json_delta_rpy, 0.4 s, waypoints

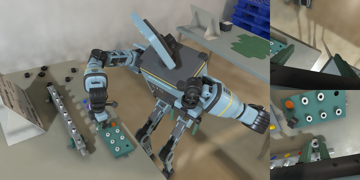R 595 -50 131, -1 0 -100, 25 97 0, 20. L 382 290 257, 0 1 -100, 0 100 1, 110. Base. Camera 1110 589 994, -62 -51 -60, -68 73 8

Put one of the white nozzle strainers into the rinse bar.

{"right": {"position": {"x": 59.0, "y": -87.9, "z": 15.9}, "grip": 0.15}, "left": {"position": {"x": 0.0, "y": 0.1, "z": -0.1}}}
